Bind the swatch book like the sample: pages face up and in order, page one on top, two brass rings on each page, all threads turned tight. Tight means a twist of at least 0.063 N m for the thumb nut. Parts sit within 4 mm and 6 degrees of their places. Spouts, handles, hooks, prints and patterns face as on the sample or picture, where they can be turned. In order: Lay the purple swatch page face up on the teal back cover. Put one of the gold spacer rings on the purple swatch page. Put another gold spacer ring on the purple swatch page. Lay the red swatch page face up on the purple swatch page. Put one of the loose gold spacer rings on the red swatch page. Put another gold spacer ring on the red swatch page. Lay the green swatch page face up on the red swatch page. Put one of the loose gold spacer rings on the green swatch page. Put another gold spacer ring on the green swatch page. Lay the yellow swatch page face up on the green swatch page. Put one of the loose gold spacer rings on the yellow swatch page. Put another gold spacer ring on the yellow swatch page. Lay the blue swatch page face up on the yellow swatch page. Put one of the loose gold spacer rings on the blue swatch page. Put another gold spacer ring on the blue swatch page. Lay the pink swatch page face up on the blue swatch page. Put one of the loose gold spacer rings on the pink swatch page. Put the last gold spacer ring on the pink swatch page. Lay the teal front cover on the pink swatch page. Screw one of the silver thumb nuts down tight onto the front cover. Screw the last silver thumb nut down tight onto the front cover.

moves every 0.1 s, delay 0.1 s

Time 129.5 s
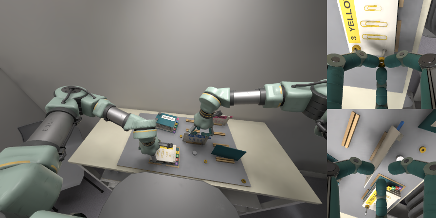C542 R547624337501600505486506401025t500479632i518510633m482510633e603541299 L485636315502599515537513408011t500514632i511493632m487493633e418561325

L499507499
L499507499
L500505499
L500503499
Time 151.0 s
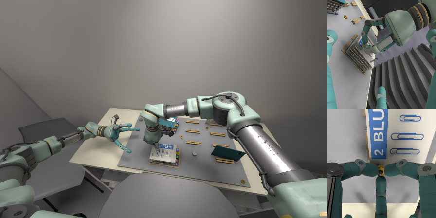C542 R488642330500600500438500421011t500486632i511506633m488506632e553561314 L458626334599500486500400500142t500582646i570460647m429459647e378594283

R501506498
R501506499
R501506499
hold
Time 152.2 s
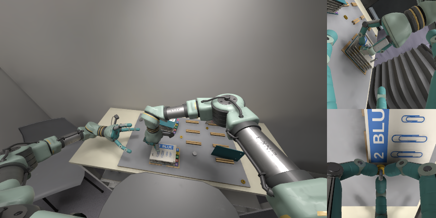C542 R488643330500600500439500421013t500484632i512507633m487506632e553563314 L458626334599500486500400500142t500582646i570460647m429459647e378594283

R536474517500486500500m497502500
R549482523500480501500i502501500
R558491528500477501500
R562499530500475500500
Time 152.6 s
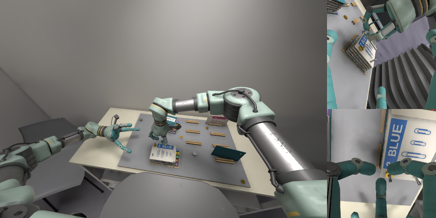C542 R499636335500600500451500413021t500482632i516509633m484509632e561557314 L458626334599500486500400500142t500582646i570460647m429459647e378594283

R563506531500474500500
R562512530500473500500
R558520527500472500500
R551527524500473500500
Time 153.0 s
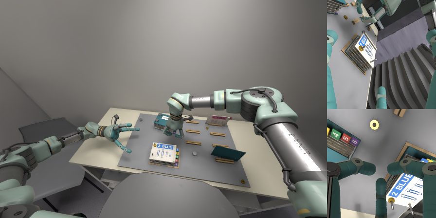C542 R517638345500600500477500403021t500481632i516509633m484509632e574555312 L458626334599500486500400500142t500582646i570460647m429459647e377594283

R536529516500478500500
R522526510501484500500
R510517504501490500500
hold
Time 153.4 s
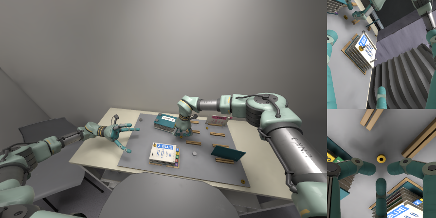C542 R528647351500600499500499400021t500481632i516509633m484509632e580560311 L458626334599500486500400500142t500582646i570460647m429459647e377594283

R502502499
hold
hold
hold
R501507499
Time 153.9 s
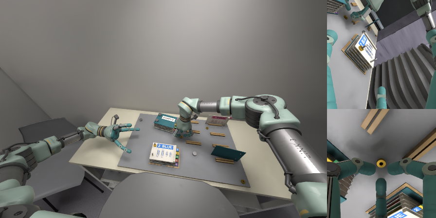C542 R529649351500600500503500400021t500481632i516509633m484509632e580561311 L458626334599500486500400500142t500582646i570460647m429459647e377594283

R501514499
R500519499
R500518499t500504501i496498500m503499501
R501512499t500505501i496497500m504498501
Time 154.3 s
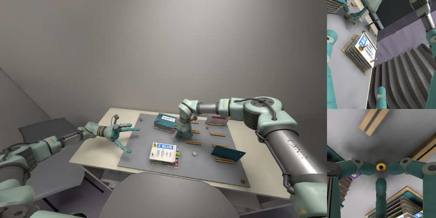C542 R529652351500600500503500400021t500481632i516509633m484509632e580564311 L458626334599500486500400500142t500582646i570460647m429459647e377594283

R501507498t500505500i496497500m504498500
Rt500505500i495497500m505498500
Rt500500499i495498500m501500500
Rt500501499i498499498m503499498
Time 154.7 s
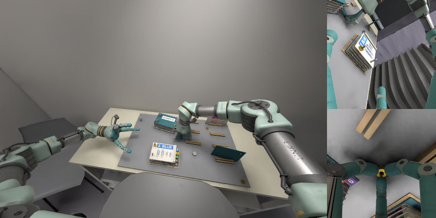C542 R529656351500600500503500400012t500487633i512507633m487507633e579566311 L458626334599500486500400500142t500582646i570460647m429459647e377594283

Rt500503497i496498496m505497496
Rt500503498
R500498499
R500492498500503500500
R498482496500506500500
R489468490500512500500t500503498i495498497m505497497
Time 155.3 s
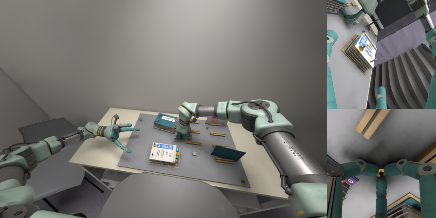C542 R529655351500600500503500400011t500486632i512506632m488507632e579566311 L458626334599500486500400500142t500582646i570460647m429459647e377594283

R479457482500518500500
R466457471500522500500
R456463462500524500500
R449473456500524500500
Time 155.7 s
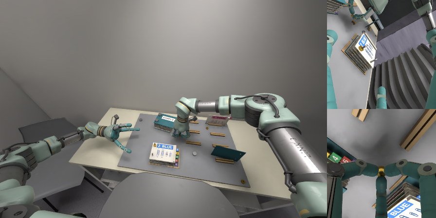C542 R524645347500600500486500401011t500486632i512506632m488507632e579559311 L458626334599500486500400500142t500582646i570460647m429459647e377594283

R446481453500523500500
R445485452500522500500
R444488452500522500500
R445490452499521500500
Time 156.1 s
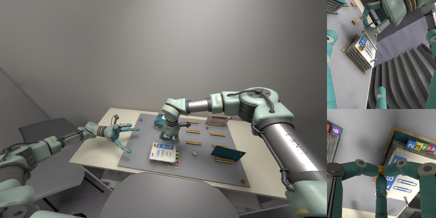C542 R509638335500600500465500406011t500486632i512507632m488507632e571556313 L458626334599500486500400500142t500582646i570460647m429459647e377594283

R447491454499520500500
R456492462499516500500
R468494471500512500500
R481496483500508501500
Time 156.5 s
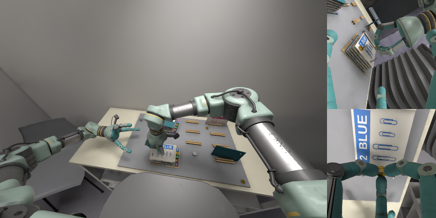C542 R491635319500600500443500418011t500486632i512507632m488507632e558557314 L458626334599500486500400500142t500582646i570460647m429459647e378594283

hold
R498498496
hold
hold
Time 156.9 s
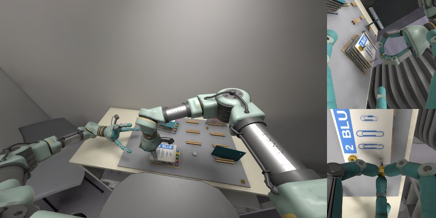C542 R486634315500600500438500422011t500486632i512507632m488507632e554558314 L458626334599500486500400500142t500582646i570460647m429459647e378594283

hold
R500500499
R500502499
R500505499
R501506499
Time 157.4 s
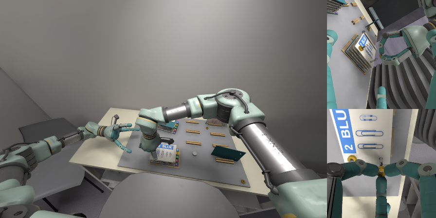C542 R486635315500600499438499422011t500486632i512507632m488507632e554558314 L458626334599500486500400500142t500582646i570460647m429459647e378594283

R501507499
R501507499
R501507499i496497497m505496497
R501507498
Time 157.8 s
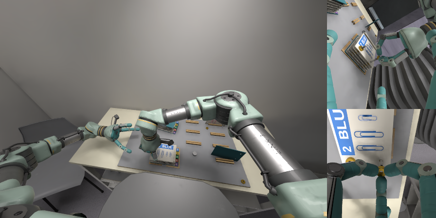C542 R486637315500600500438499422011t500486632i512506632m488507632e554560314 L458626334599500486500400500142t500582646i570460647m429459647e378594283

R501507498
R501507498
R501506499t500502498i497498498m503497497
R501506499
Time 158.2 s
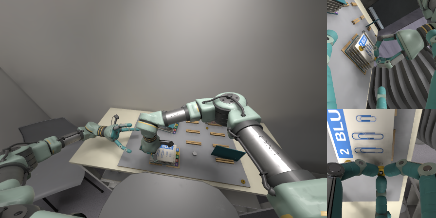C542 R486640315500600499438499422011t500486632i512506632m488506633e554562314 L458626334599500486500400500142t500582646i570460647m429459647e378594283

R501506499
R500507499t500503499
R500507499
R501507499
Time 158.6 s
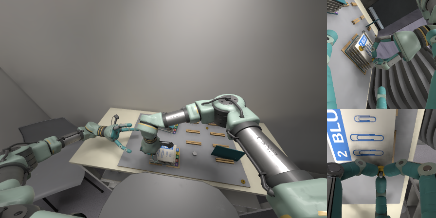C542 R486642315500600500438499422011t500486632i512506632m488506632e554563314 L458626334599500486500400500142t500582646i570460647m429459647e378594283

R501507499
R501506499
R501504499
hold
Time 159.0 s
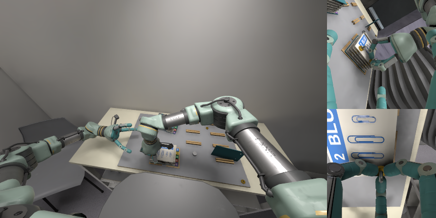C542 R486645315500600500438499422011t500486633i512506632m488506632e553565314 L458626334599500486500400500142t500582646i570460647m429459647e378594283

R501499499t500503498
hold
hold
Rt500504498
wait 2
R501498498t500503498
R501497498t500501499i499499499m501499499
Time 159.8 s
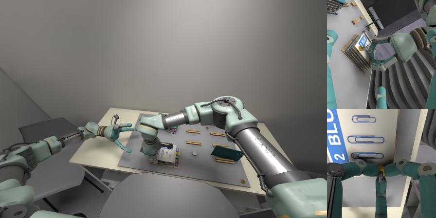C542 R486645315500600500438499422011t500486632i512506632m488506632e553565314 L458626334599500486500400500142t500582646i570460647m429459647e378594283

R501493498t500499500i501500500m499500500
R503488500t500498500i502501500m498501500 L502498498501500500500t500495500i497502500m504502500
R511477505501498500500t500496500i503502500m497502500 L507496497505500499500t500487500i490506500m510506500
R522470511501497500500t500496500i504503500m497502500 L516493495510500499500
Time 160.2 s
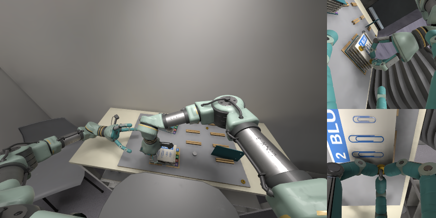C542 R486643315500600500438499422013t500485632i513506632m487507632e554564314 L458626334599500486500400500142t500579647i569461647m431460647e378594283

R538468519501495500500m498502500 L531489492521500497500t500490500i491505499m508505499
R550473525501493500500t500497500i504503500m497502500 L545484488530500496500t500494500i491505499m508505499
R559480530501492500500 L556480485538500494500t500495500i491505500m509505500
R563487533501491499500 L562478484543500494500t500495500i490506500m510506500
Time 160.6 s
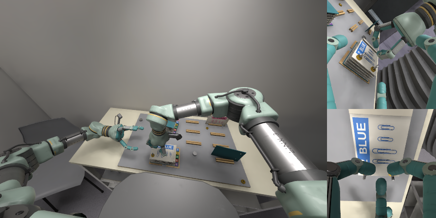C542 R497634322500600501442500418022t500481632i517509632m484509632e563557314 L468623332599500486497403478115t500566647i556468647m443468647e378595283

R565491534501491499500 L563479484544500493500t500494500i489506500m510506500
R566493534501491499500 L560482485543500494500t500493500i490506500m510506500e519519509
R566494534501491500500 L549488487535500495500t500492500i490506500m510506500
R566494534501491500500 L536494490525500496500t500492500i490506500m510506500
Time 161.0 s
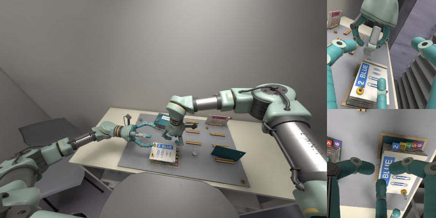C542 R517631333500600502451502413025t500480632i518510632m482510632e579552311 L486618328599500486491423437092t500559647i544475647m455474647e382601284

R566494534501491500500m500501500 L521497493515500497500t500492500i490506500m510506500
R566495534501491499500 L510499496t500492500i489506500m511506500
R565495534501491499500 Lt500491500i489506500m511506500
R565495534501491499500 Lt500489500i489506500m511506500
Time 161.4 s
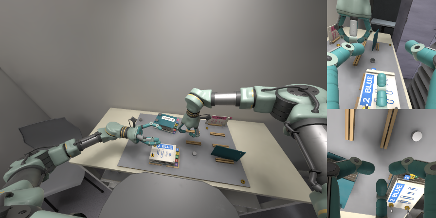C542 R534630342500600502458502409025t500479632i518510632m482510632e592549306 L493617326599500486489436424071t500550647i534481647m465480647e385605285

R566494534502491499500 Lt500488500i489506500m511506500
R566494534502491499500 Lt500488500i490506500m511506500
R566494534502491499500 Lt500487500i495503500m505503500
R566495534501491499500 Lt500487500i496502500m505503500
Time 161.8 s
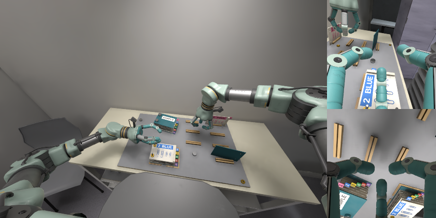C542 R557629355501600504468504405025t500479632i518510632m482510632e600548302 L493617326599500486489436424039t500534647i521488647m479488647e385605285

R565495534501491499500 Li499501500m501501500
R565495533501491500500 Lt500497499i494504498m507504498
R564494533502491500500 Lt500496500i499500500m501501500
R561494531502491499500 Lt500497499i496502499m504502499
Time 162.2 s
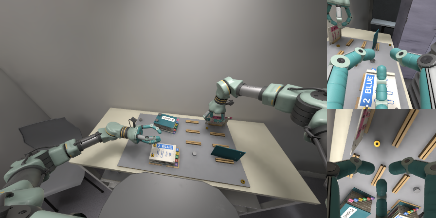C542 R577628366500600504477504403025t500479632i518510632m482510632e603549300 L493617326599500486489436424026t500524647i517491646m483490646e385605285

R550495525502492499500 Lt500493498i494503497m506503497
R537496518501494499500 Lt500498500i502499500m499499500
R522498510 Li503498501m497498501
hold
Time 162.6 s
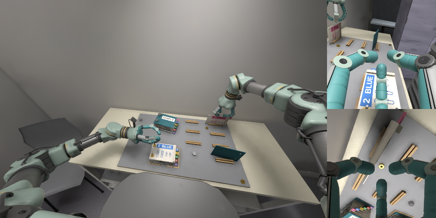C542 R591627374500600505485505401025t500479632i518510632m482510632e601552302 L493617326599500486489436424017t500519645i513492645m487492645e385605285

hold
hold
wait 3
R499498498
R498498498
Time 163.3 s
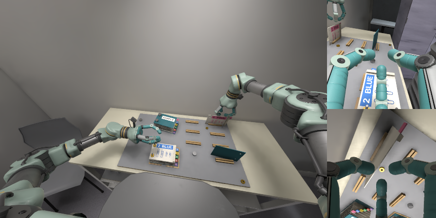C542 R594627376501600506486506401025t500479632i518510632m482510632e599553302 L493617326599500486489436424025t500520647i517490647m482490647e385605285

hold
hold
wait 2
R500505498499500500500
R500512499498500500500
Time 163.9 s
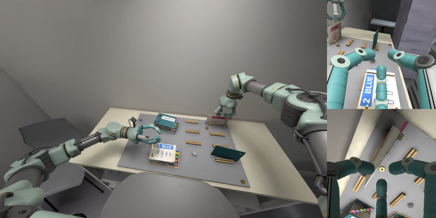C542 R594626376501600506486506401025t500479632i518510632m482510632e599553303 L493617326599500486489436424025t500520647i517490647m482490647e385605285

R500520499
R500523500t500504500i497498500m503498500
R501522500499500500500t500505500i496498500m504498500
R501519500
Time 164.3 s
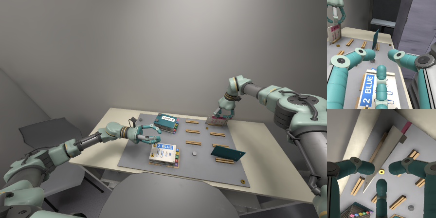C542 R594631376501600504486504401024t500480632i518510632m483510632e597557304 L493617326599500486489436424025t500520647i517490647m482490647e385605285

R500512499t500504500i496498500m504498500
Rt500504500i496498500m504497500
R500501498i496498500
R500499498t500504500i496498500m504497500
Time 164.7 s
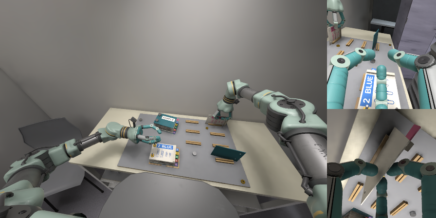C542 R594637376501600503486503401013t500486632i513508632m487508632e594561305 L493617326599500486489436424025t500520647i517490647m482490647e385605285

Rt500504500i496498500m504498500
Rt500504500i496497500m504498500
Rt500499500i496497500m500500501
R500498497i496497500m499500500
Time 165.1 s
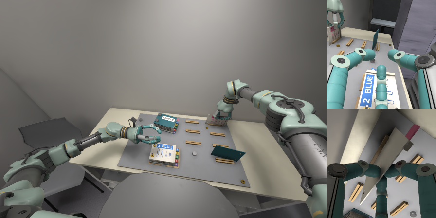C542 R594637376501600503486503401005t500490633i509506633m491505633e594561305 L493617326599500486489436424025t500520647i517490647m482490647e385605285

R500492497i495497500
R498486496t500505497i496497496m506496496
R490480491497500501500t500513491i488493487m515491487
R478478483494500501500t500519486i481488478m522487478
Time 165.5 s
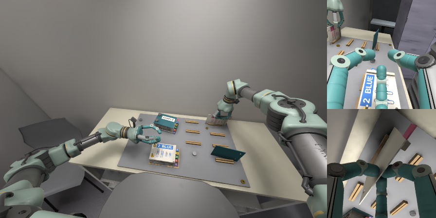C542 R594635376501600503486503401003t500488633i506504633m491505633e594560305 L493617326599500486489436424025t500520647i517490647m482490647e385605285

R464478473489500502500t500519485i479487476m522487477
R452479466485500502500
R445480461483500503500
R441481460482500503500
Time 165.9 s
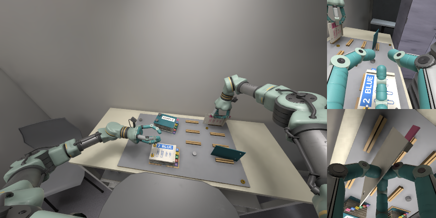C542 R585629370499600494486494401000t500491632i505505632m494505631e595554305 L493617326599500486489436424025t500520647i517490647m482490647e385605285

R441482459481500503500
R440482459481500503500
R441482459481500502500
R441481459481500503500
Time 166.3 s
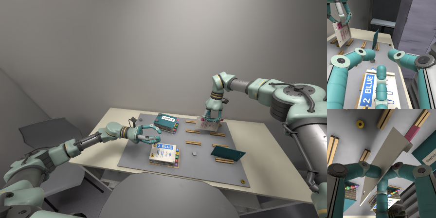C542 R566624357496597475486475404000t500491632i505505632m494505631e591549307 L493617326599500486489436424025t500520647i517490647m482490647e385605285

R441482458481500503500
R441482458481500503500
R441482459482500503500
R442482459482500503500
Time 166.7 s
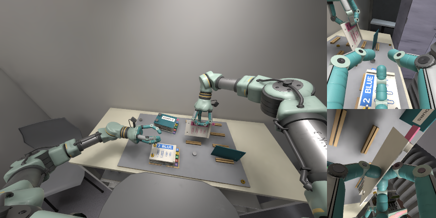C542 R548618344494590456487456411000t500491632i505505632m494505631e583547309 L493617326599500486489436424025t500520647i517490647m482490647e385605285

R443482460482500503500
R446483461483500502500
R455486468485500502500
R467489475489500502500
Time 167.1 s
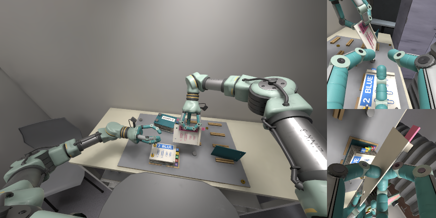C542 R530613332492579440489439421000t500491632i505505632m494505631e575547312 L493617326599500486489436424025t500520647i517490647m482490647e386605285

R481494484
R491496491
hold
hold
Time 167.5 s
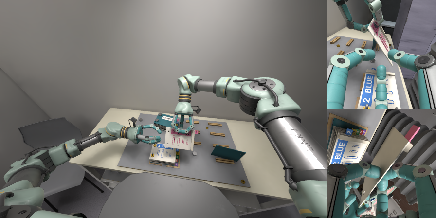C542 R521610326491573432490432428000t500491632i505505632m494505631e571548313 L493617326599500486489436424025t500520647i517490647m482490647e386605285

hold
hold
hold
R502499498
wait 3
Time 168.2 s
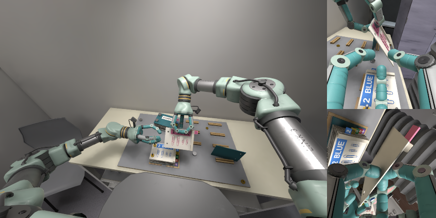C542 R521610325490573432490432428000t500491632i505505632m494505631e571548313 L493617326599500486489436424025t500520647i517490647m482490647e386605285

hold
L505498499499500501500
L511498498
L517498497
L521498496t500496500i497502500m504502500
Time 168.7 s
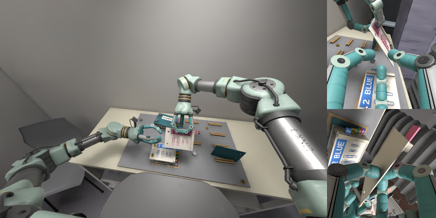C542 R521610325490573432490432428000t500491632i505505632m494505631e571548313 L495617326599500486489435425025t500520647i517490647m482490647e386605286

L520498496t500495500i496503500m504503500
L518498496t500495500m505503500
Lt500495500i496503500m505503500
L507498497t500495500i496502500m505503500
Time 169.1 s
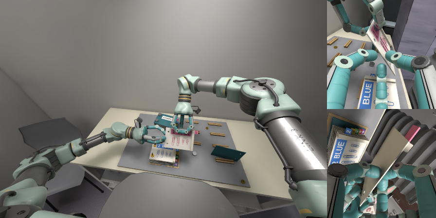C542 R521610325490573432490432428000t500491632i505505632m494505631e571548313 L500617325599500486489435425015t500515647i514492647m486492647e389607287

Lt500495500i495502500m505503500
Lt500495500i495502500m505503500
Lt500495500i495503500m505503500
Lt500501500i495503500m501501500
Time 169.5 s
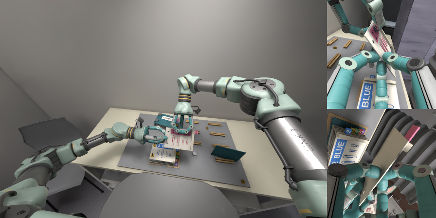C542 R521610325490573432490432428000t500491632i505505632m494505631e571548313 L501616325599500486489435425006t500511647i510494647m491495647e390607288

Li495504500m500500499
Lt500492496i491506495m510506494
R501499499t500514490i483489484m517489484 L501499499t500478488i479512483m524514482
Rt500505497i494496495m507496495 Lt500469479i469518469m534520468
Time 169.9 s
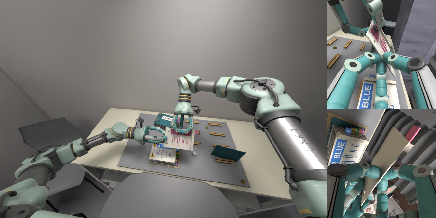C542 R521610325490573432490432428000t500491632i505505632m494505631e571548313 L501616325599500486489435425001t500510647i506496647m493496647e390607288

R501498499t500499500i501500500m499500500 Lt500469477i467520465m535521464
R502497499t500498500i502501500m498501500 Lt500471478m534521465
R502496500t500496500i503502500m497502500 Lt500471479m534521466
R502492505t500496499i503502499m497502499
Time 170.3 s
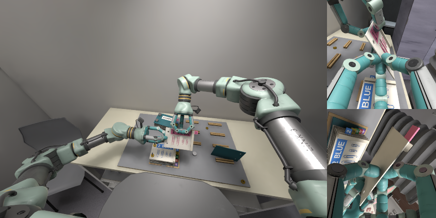C542 R521610326491573432490432428003t500489632i507506632m492506632e570548313 L502617325599500486489435425000t500507646i505496646m495496646e390607288

R504488511500501499500t500489500i510505500m491504500
R513489521503505495500t500492501
R524495530507510490500t500495501i508503501m493503501 L500499499499500501500
R536509534511517485500 L497502498495500501500
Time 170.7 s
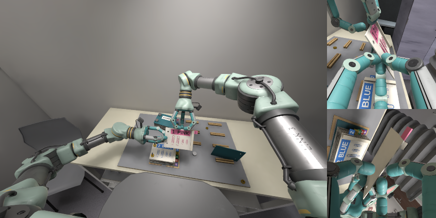C542 R522607329491573433488432428019t500480632i514509632m486509632e568546313 L501617325599500486489435425000t500507646i505496646m495496646e390607288

R544523534514522482500t500502500i500499500m500500501 L492506498490500502500
R550534532516525480500 L484515497480500503500
R551539531517527480500 L475523497470500505500
R552540530518528481500 L467530497462500506500
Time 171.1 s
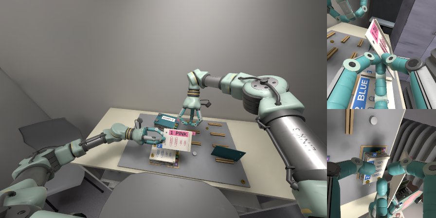C542 R536614342492584447458449425022t500481633i516510632m484510633e572547312 L498619324599501486491426434000t500507646i505496646m495496646e389606287

R551540530518529483500 L463533497457500506500
R551540530518530485500 L463535496457500506500
R551541531519531487500 L467534497459500506500
R551541530519531488500 L476528497466500505500
